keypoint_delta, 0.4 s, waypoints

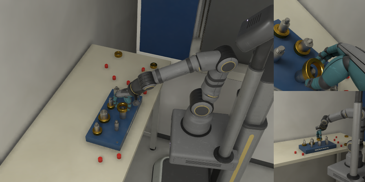R -41 1010 956, 0 100 0, -90 0 44, 44, tips 13 10 105, 20 66 105, 5 66 105. Base. Camera 1118, 2 69 72, 100 -2 0

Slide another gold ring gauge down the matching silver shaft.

R501510500486501506513500493t501515498i499492499m500492498
